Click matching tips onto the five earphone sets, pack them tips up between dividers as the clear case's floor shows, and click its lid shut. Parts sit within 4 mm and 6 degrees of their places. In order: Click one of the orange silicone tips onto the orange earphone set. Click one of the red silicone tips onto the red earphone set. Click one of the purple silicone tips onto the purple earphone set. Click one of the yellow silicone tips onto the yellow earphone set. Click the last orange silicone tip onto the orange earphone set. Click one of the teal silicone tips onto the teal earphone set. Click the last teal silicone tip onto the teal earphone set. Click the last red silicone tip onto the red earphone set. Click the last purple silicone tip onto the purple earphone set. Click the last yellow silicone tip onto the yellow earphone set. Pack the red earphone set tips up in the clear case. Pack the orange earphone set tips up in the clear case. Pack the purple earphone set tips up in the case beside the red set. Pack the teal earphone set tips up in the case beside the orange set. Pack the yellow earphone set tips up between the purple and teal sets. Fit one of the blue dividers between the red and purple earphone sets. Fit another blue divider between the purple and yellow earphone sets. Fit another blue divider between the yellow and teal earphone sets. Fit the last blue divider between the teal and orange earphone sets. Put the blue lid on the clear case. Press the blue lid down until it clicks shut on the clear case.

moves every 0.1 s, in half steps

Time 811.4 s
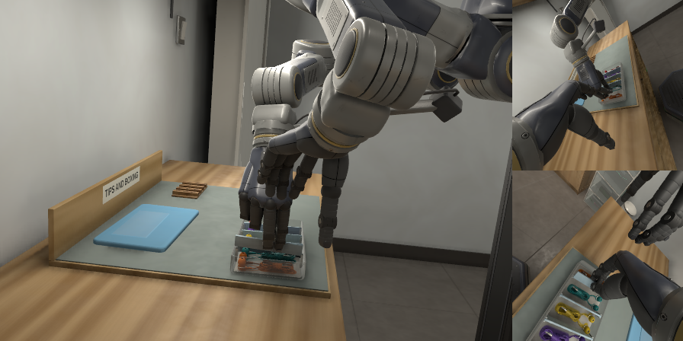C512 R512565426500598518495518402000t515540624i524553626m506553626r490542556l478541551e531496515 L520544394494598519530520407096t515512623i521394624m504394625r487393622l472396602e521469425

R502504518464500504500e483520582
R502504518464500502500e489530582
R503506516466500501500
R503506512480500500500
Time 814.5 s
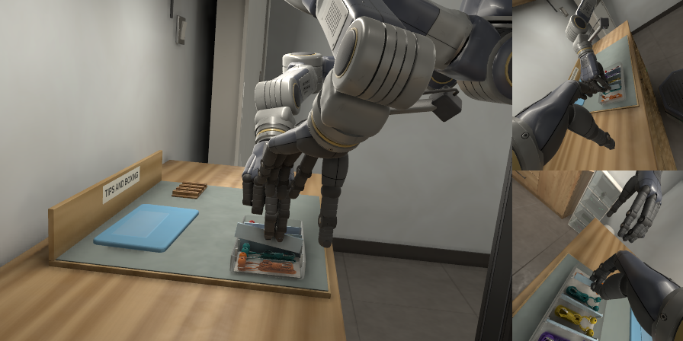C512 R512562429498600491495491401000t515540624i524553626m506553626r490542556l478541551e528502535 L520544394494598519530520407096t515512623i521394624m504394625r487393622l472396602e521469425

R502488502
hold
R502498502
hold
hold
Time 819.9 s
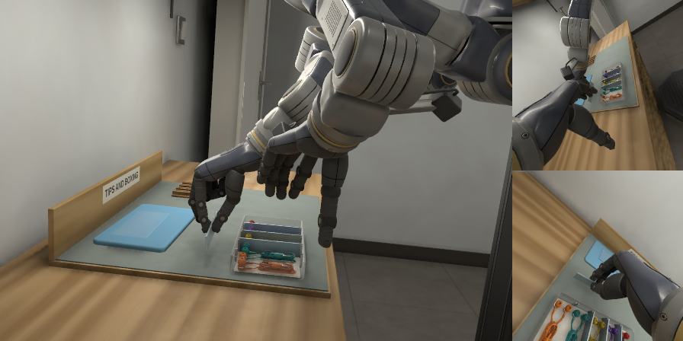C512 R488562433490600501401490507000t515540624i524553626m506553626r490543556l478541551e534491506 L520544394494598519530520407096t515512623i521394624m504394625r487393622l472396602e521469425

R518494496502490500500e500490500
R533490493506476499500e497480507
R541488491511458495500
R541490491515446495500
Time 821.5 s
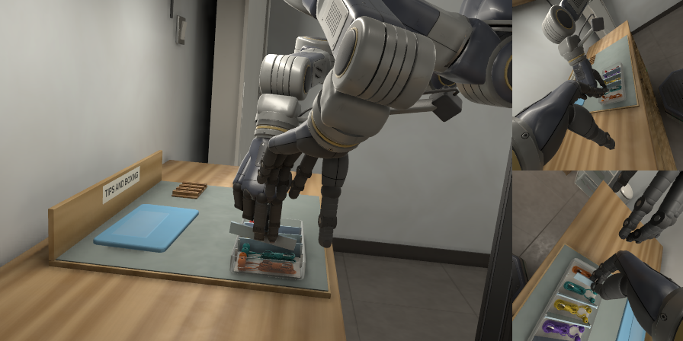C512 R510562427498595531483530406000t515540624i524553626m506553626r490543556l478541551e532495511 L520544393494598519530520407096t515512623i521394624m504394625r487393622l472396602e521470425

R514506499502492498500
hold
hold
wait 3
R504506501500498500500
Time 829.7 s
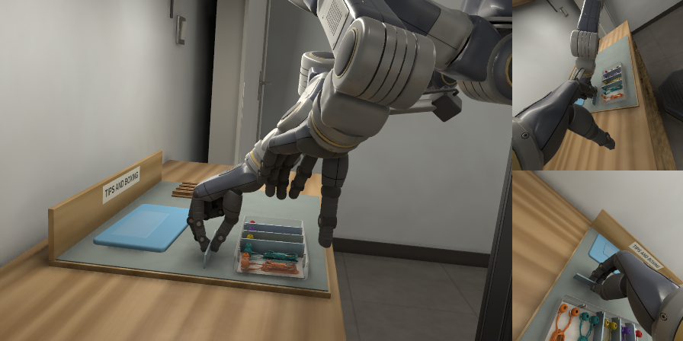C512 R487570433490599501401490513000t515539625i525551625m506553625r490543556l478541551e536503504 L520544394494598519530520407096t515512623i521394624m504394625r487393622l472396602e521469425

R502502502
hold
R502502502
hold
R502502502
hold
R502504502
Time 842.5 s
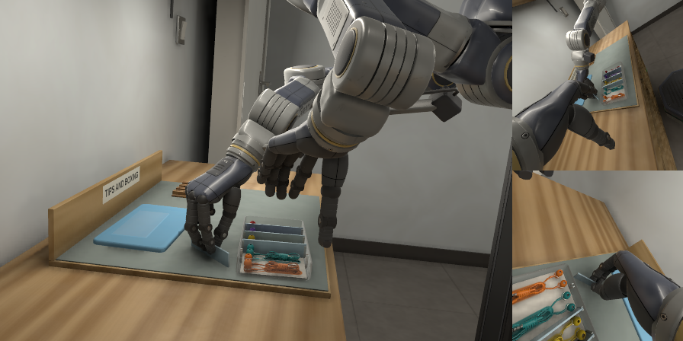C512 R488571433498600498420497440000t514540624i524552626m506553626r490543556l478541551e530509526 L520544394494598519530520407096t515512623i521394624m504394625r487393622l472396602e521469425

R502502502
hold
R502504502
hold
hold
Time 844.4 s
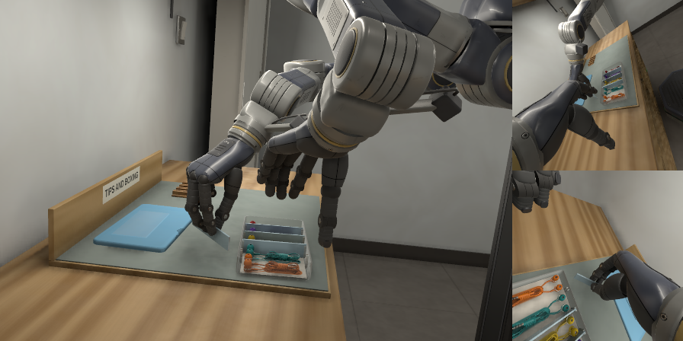C512 R488564433497600498420496441000t514540624i524552626m506553626r490543556l478541551e529507527 L520544394494598519530520407096t515512623i521394624m504394625r487393622l472396602e521469425

R498528502493500508500
R499528504495500507500
R501524504497500505500t503517493
R500516502
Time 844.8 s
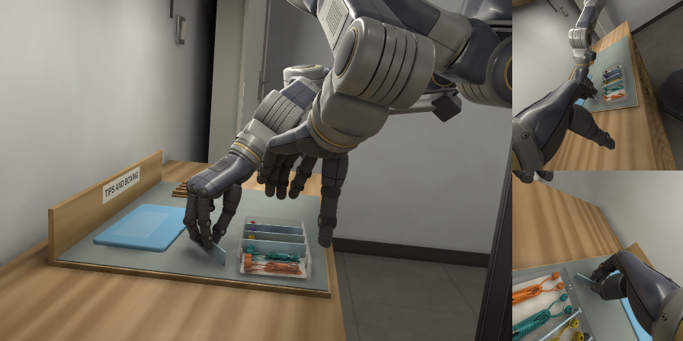C512 R487570433492600495420490441000t515540624i524552626m506553626r490543556l478541551e530510528 L520544394494598519530520407096t515512623i521394624m504394625r487393622l472396602e521469425

hold
hold
hold
R502500502t503513496i499493497m500492496
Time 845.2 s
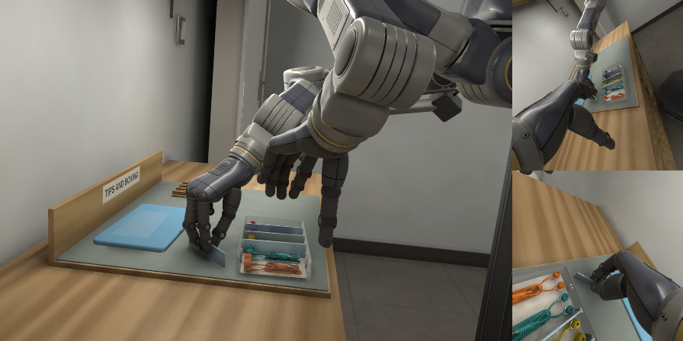C512 R487571433492600494420490441000t515540624i524552626m506553626r490543556l478541551e530510528 L520544394494598519530520407096t515512623i521394624m504394625r487393622l472396602e521469425

R502502502t502511497i499494498m500494497
R502504502t502509497i499495498
R502504502t501508498i499496499m499495497
R502506502t501507498i499496499r500500501
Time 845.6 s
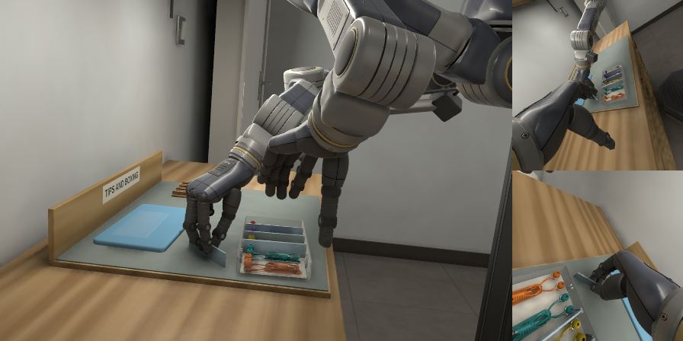C512 R487571433492600494420490441000t515539624i524552626m507553626r490543556l478541551e530511528 L520543394494598519530520407096t515512623i521394624m504394625r487393622l472396602e521469425

R502508502t501506498i499497499m499496498r500500502l500500501
Rr500499503l501499502
R503506503t501506499m500497499
R503506503t502505499r500499502l501499502
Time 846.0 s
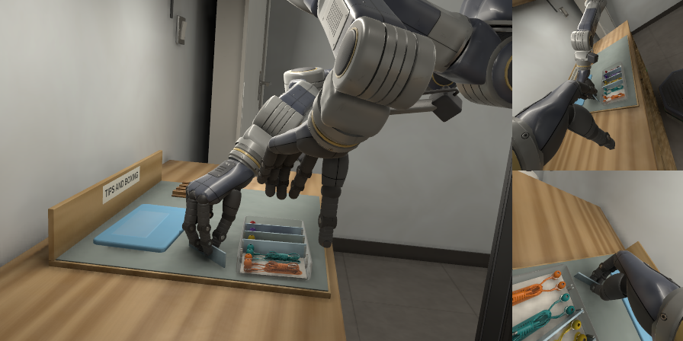C512 R487571433492599494420490441000t515539625i524552626m506553625r490542558l479541553e530511528 L520544394494598519530520407096t515512623i521394624m504394625r487393622l472396602e521469425

hold
Ri499498499r500500502
Rt501505498l500500501
hold
hold
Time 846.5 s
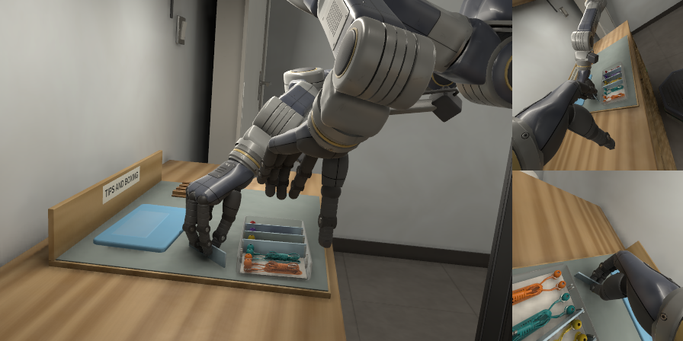C512 R487572433492600494420490441000t516538625i524553626m506553626r490542560l479540555e530511528 L520544394494598519530520407096t515512623i521394624m504394625r487393622l472396602e521469425

Rt501504499m500498499
Rt500501500i500499500m500499500
Rt500499500i500501500m500501500
Rt500498500i500502500m500502500
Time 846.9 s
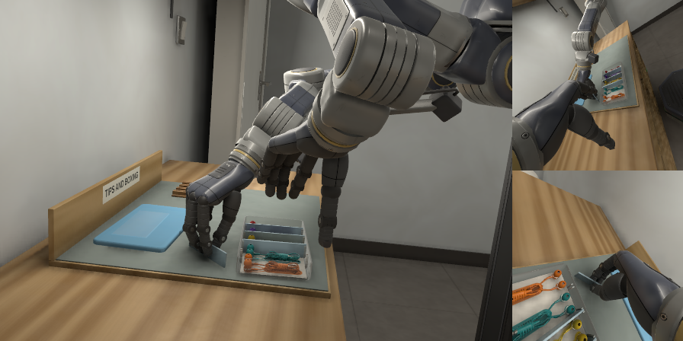C512 R487572433492600494420490441001t515537625i524553626m506554626r490542561l479540555e530511528 L520544394494598519530520407096t515512623i521394624m504394625r487393622l472396602e521469425

Rt500497500i500504500m500504500
Rt500496500i500505500m500504500
Rt500498500i500505500m500504500r500499501l500500501
Ri500503500r500499503l500499502
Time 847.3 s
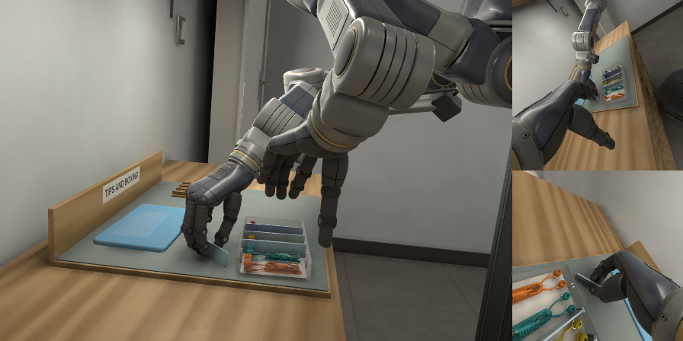C512 R487572433492600494420490441009t515534625i524558626m506558626r490542561l479540555e530511528 L520544394494598519530520407096t515512623i521394624m504394625r487393622l472396602e521469425

Ri500501500r500498503l501499503
Rt500501500r500499503
Rl500500502
R502496502r500500502l500500502
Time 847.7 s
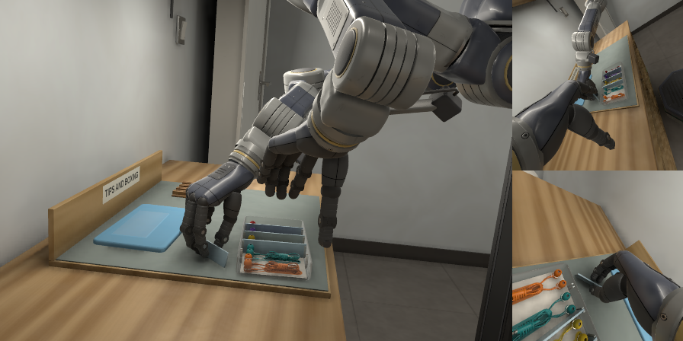C512 R487572433492600494420490441010t515534625i524559626m506559626r491540564l479539558e530511528 L520544394494598519530520407096t515512623i521394624m504394625r487393622l472396602e521469425

R502492502
R502490502
R502490502
hold
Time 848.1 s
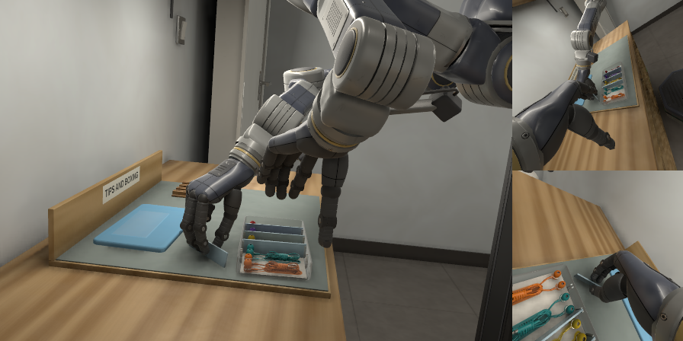C512 R487571433492600494420490441009t515535625i524559626m506559626r491540566l479539559e530511528 L520544394494598519530520407096t515512623i521394624m504394625r487393622l472396602e521469425

hold
hold
Rt500506500i500494500m500494500
hold
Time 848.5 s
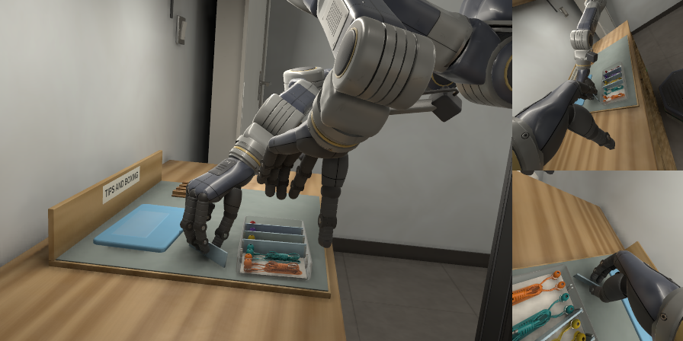C512 R487571433492600494420490441007t515536625i524558626m507558626r491540566l479539560e530511528 L520544394494598519530520407096t515512623i521394624m504394625r487393622l472396602e521469425

Rt500506500i500494500m500494500
Rt500504499i499497499m500498499
Rt501510496i499495498m499496497r499501499l500500499
Rt501517493i498493497m499493496r500500497l500500497
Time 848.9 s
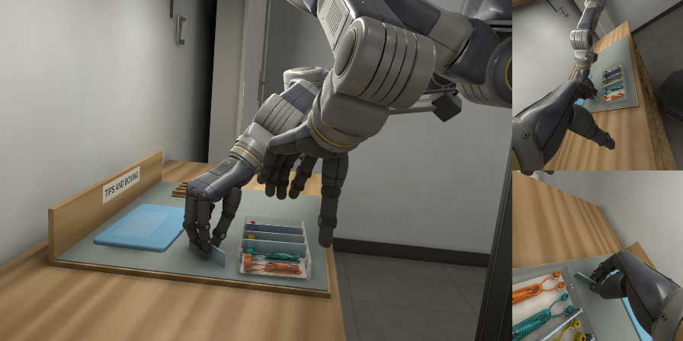C512 R487571433492600494420490441000t515539625i524554626m506554626r490540566l479539559e530511528 L520544394494598519530520407096t515512623i521394624m504394625r487393622l472396602e521469425

Rt502518493i498492497m499492496l501500497
Rr500500497
Ri498491496r500500497l501501497
hold
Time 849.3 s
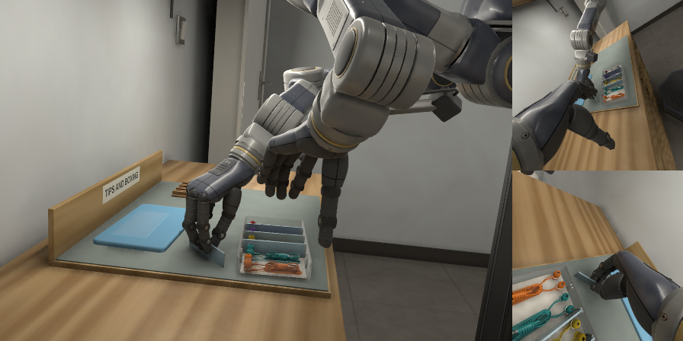C512 R487571433492600494420490441000t515541624i523553626m506554625r490540562l479539556e530511528 L520544394494598519530520407096t515512623i521394624m504394625r487393622l472396602e521469425

Rr500500497
Ri498492497r500500497l500500498
hold
Rr500501498l500500498
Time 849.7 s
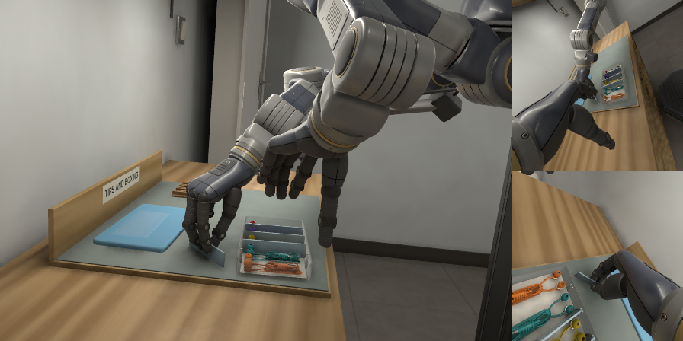C512 R487571433492600494420490441000t515541624i523554625m506554625r491540558l479540553e530511528 L520544394494598519530520407096t515512623i521394624m504394625r487393622l472396602e521469425

hold
hold
R500492502r499501499l500501499
R500486502
R502478502
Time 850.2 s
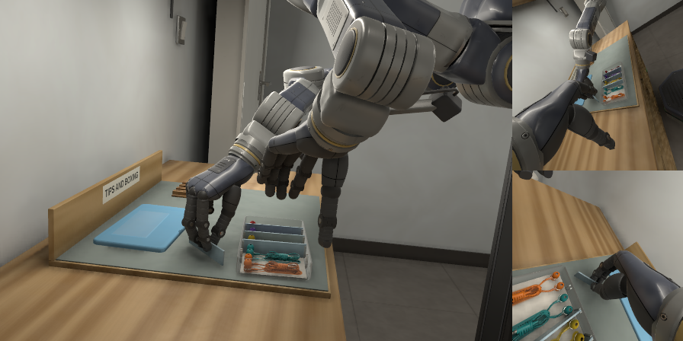C512 R487569433492600494420490441000t515541624i523554625m506554625r490541557l479541551e530510528 L520544394494598519530520407096t515512623i521394624m504394625r487393622l472396602e521469425

R502472502r500501499l500501499
R502470502e497478503
R502470502
R502480502
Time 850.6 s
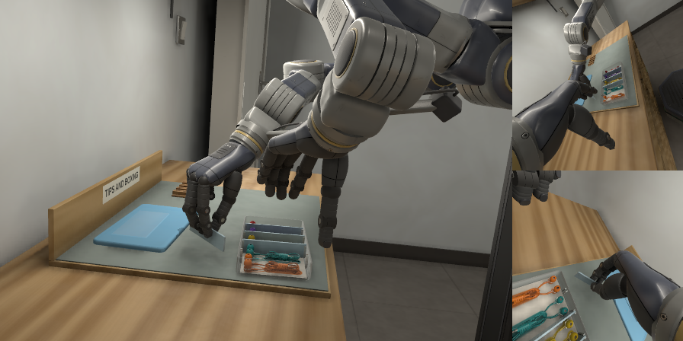C512 R487563433492600494420490441000t515541624i523554625m506554625r490542556l478542551e529506529 L520544394494598519530520407096t515512623i521394624m504394625r487393622l472396602e522469425

R502492502
hold
hold
R520494498506490501500
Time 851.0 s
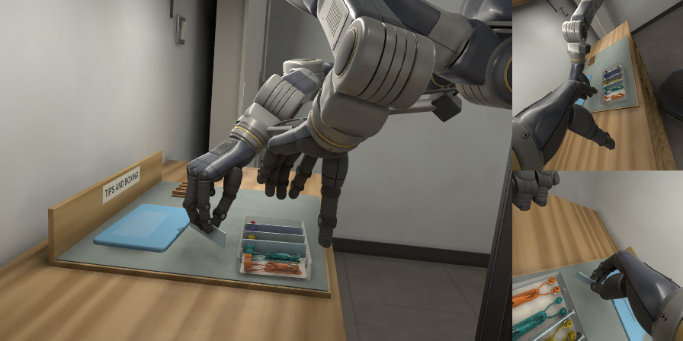C512 R487563433492600495420491440000t515541624i523554625m506554625r490542556l478542551e529506529 L520544394494598519530520407096t515512623i521394624m504394625r487393622l472396602e522469425

R539490491512478499500
R552488484518464498500
R556490484524454497500
R550494485529448494500
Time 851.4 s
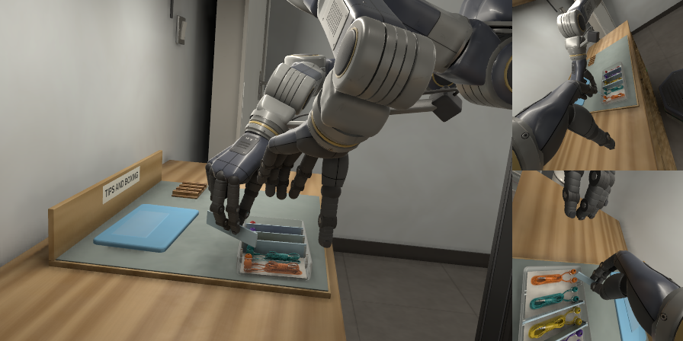C512 R498561430494599509441503419000t515541624i523554625m506554625r490542556l478542551e529503526 L520544394494598519530520407096t515512623i521394624m504394625r487393622l472396602e522469425

R542498487528446490500
R539500489528446488500e510494451
R539502489526450486500e513492446
R546504488522458487500
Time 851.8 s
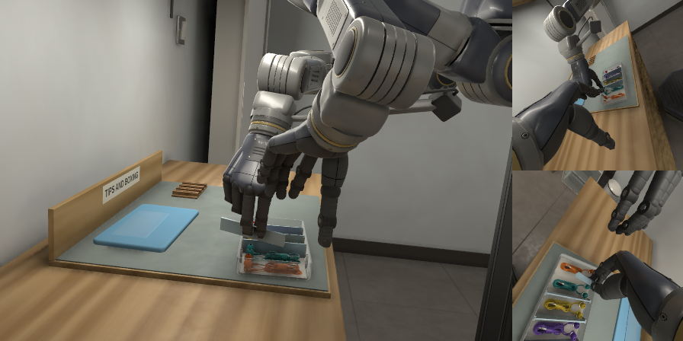C512 R507561428497596527477526406000t515541624i523554625m506554625r490542556l478542551e531501516 L519544394494598519530520407096t515512623i521394624m504394625r487393622l472396602e521469425

R550508487518466488500
R541510491512476491500
R528510496507486494500
R515506501
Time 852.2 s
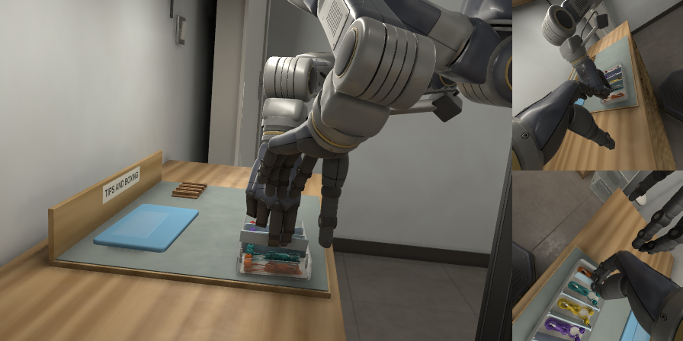C512 R514563426497594535494534406000t515541624i523554625m506554625r490542556l478542551e534503508 L520544393494598519530520407096t515512623i521394624m504394625r487393622l472396602e521469425

hold
R502500502500500500500t501517493r500501500
hold
hold
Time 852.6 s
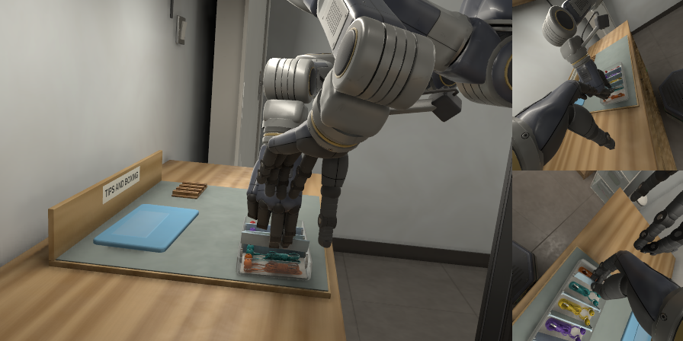C512 R515563426497594535494535406000t515541624i523554625m506554625r490543556l478542551e534503508 L520544394494598519530520407096t515512623i521394624m504394625r487393622l472396602e521469425

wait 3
R500496502
R498494502
R501502504
R503510503
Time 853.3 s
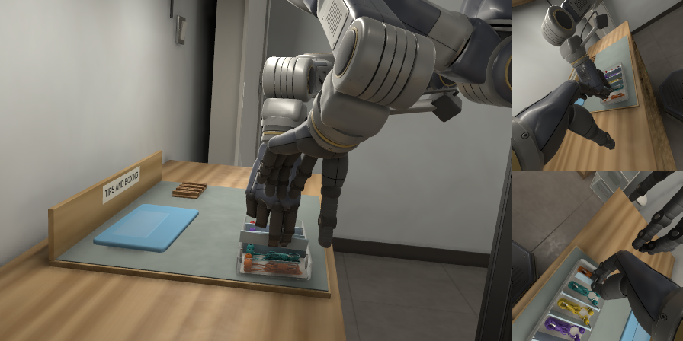C512 R514563426497594535494534406000t515541624i523554625m506554625r490543556l478542551e534503508 L520544394494598519530520407096t515512623i521394624m504394625r487393622l472396602e521469425

R504508501
R504502501
R506500501
hold
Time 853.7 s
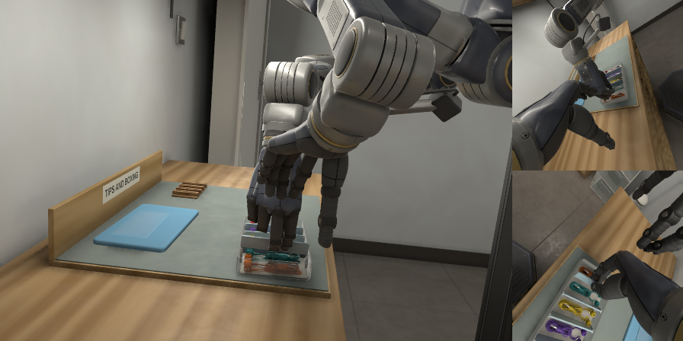C512 R515565426498594535494535406000t515541624i523554625m506554625r490543556l478542551e534504508 L520544394494598519530520407096t515512623i521394624m504394625r487393622l472396602e521469425

R502500502499500494500
R500504502500500490500
R500504502
R500502502
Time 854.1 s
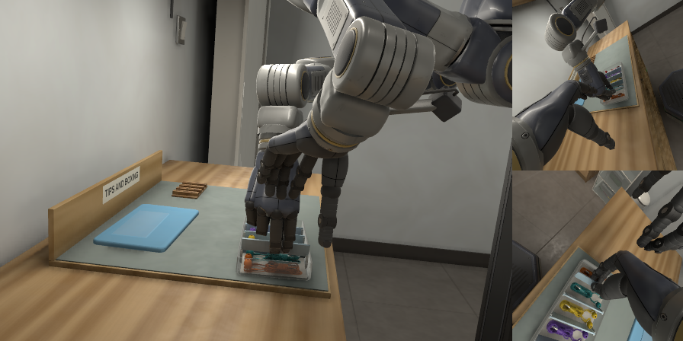C512 R515565426502594535496535406000t515541624i523554625m506554625r490543556l478542551e534505507 L520544394494598519530520407096t515512623i521394624m504394625r487393622l472396602e521469425

hold
R502500502
R502500500498500500500
R502502500496500499500
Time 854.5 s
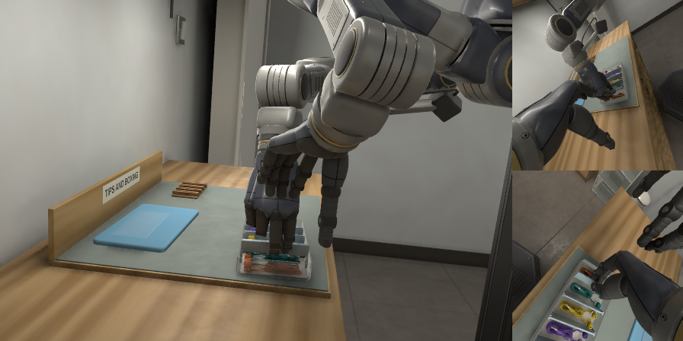C512 R515566426502594534495534406000t515541624i523553625m506554625r490543556l478542551e535505507 L520544394494598519530520407096t515512623i521394624m504394625r487393622l472396602e521469425

R501500506485500499500
R502498510474500502500e481516562
R501498514466500503500
R501500516464500502500
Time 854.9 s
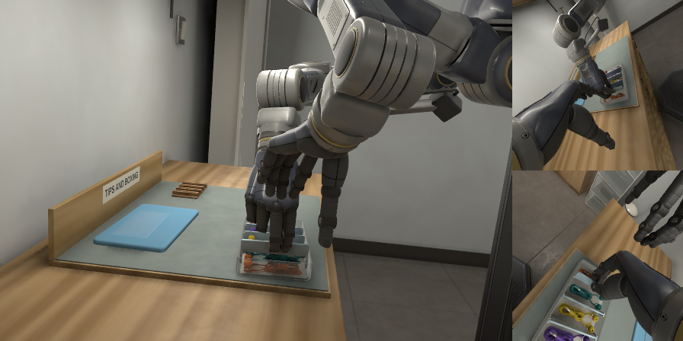C512 R515566427501598518496518402000t515541624i523553625m506554625r490543556l478542551e531508518 L520544394494598519530520407096t515512623i521394624m504394625r487393622l472396602e521469425

R503500516463500500500
R503500514467500501500
R502500510480500500500
hold
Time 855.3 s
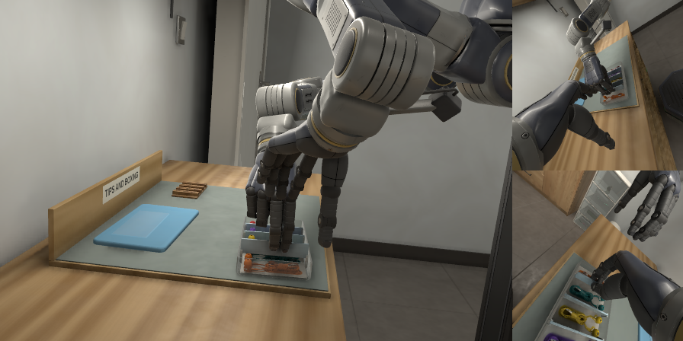C512 R515566428501600496496496400000t515541624i523554626m506554625r490543556l478542551e531517532 L520544394494598519530520407096t515512623i521394624m504394625r487393622l472396602e521469425

Rt501516494i498490496
hold
hold
hold
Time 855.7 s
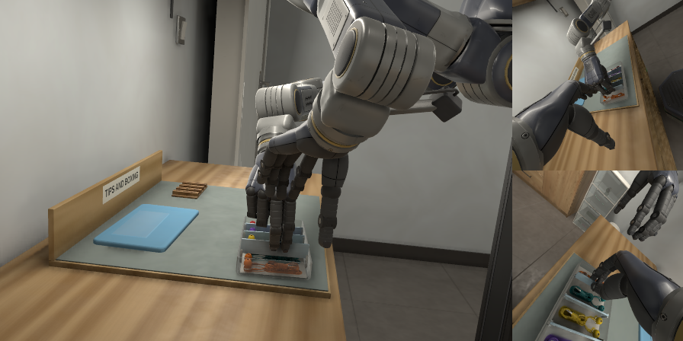C512 R515566428501600496496496400000t515541624i524553625m506554625r490543556l478542551e531517532 L520544393494598519530520407096t515512623i521394624m504394625r487393622l472396602e521469425

hold
hold
hold
R502504502498500500500
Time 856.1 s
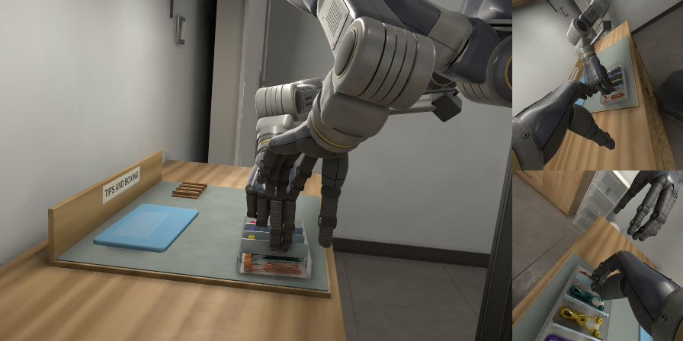C512 R515566428501600496496496400000t515541624i524553625m506554625r490543556l478542551e531517532 L520544394494598519530520407096t515512623i521394624m504394625r487393622l472396602e521469425

R502508502
R503510503498500500500
R501508504496500501500
hold
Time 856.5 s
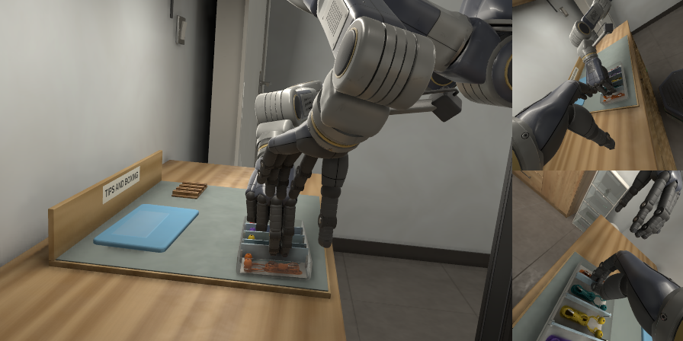C512 R515568428501600494496494400000t515541624i524553625m506554625r490543556l478542551e532519533 L520544394494598519530520407096t515512623i521394624m504394625r487393622l472396602e521469425

R502500502
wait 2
Rt501509497i499495498m500496498
Rt500501500i500499500m500499500
Rt500499500i500501500m500501500
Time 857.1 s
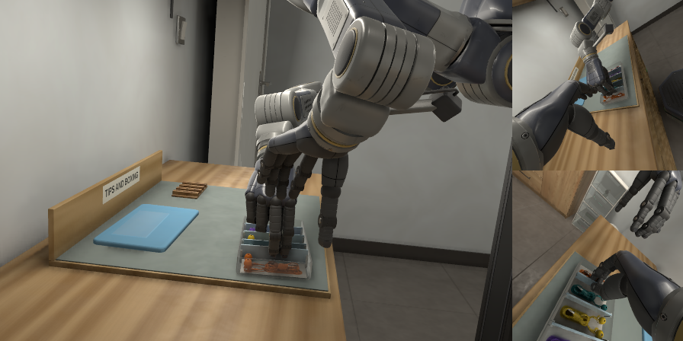C512 R515569428501600493496493400000t515540625i524554626m506554625r490543556l478542551e532519533 L520544394494598519530520407096t515512623i521394624m504394625r487393622l472396602e521469425

Rt500498500i500503500m500503500
Rt500497500i500504500m500504500
hold
Rt500498500i500503500m500502500r500499501l500499501
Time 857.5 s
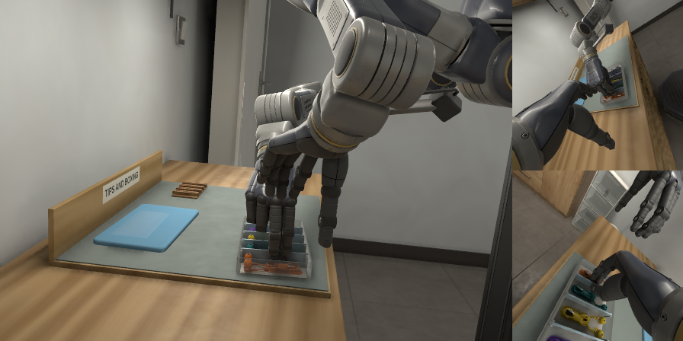C512 R515569428501600493496493400006t514537625i524557626m506558626r490543556l478542551e532519533 L520544394494598519530520407096t515512623i521394624m504394625r487393622l472396602e521469425

Rt500498500r500500503
Rr500499504l500499504
Rr500498507l500499503
Rl501499506
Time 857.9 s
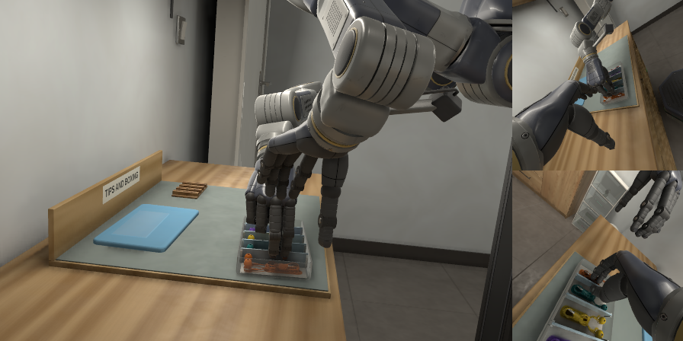C512 R515569428501600493496493400009t514535625i524559626m506559625r490541561l478540554e532519533 L520544394494598519530520407096t515512623i521394624m504394625r487393622l472396602e521469425

Rr500499505
Rl501499504
Rl500500502
R502496502r500500501e496490499
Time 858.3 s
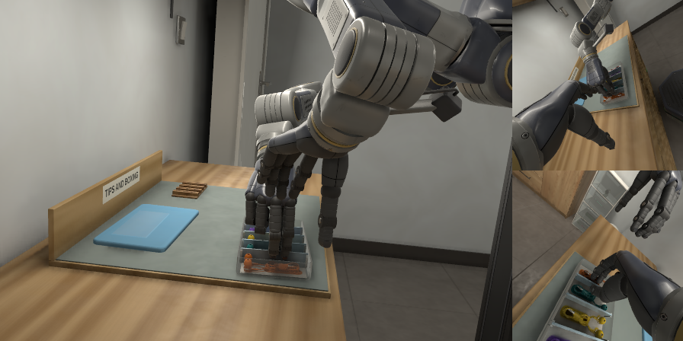C512 R515569428501600493496493400009t514535625i524559626m506559625r490540565l479539559e532519533 L520544394494598519530520407096t515512623i521394624m504394625r487393622l472396602e521469425

R502490502l500500501e496488499
R502480502
R502472502
R502474502
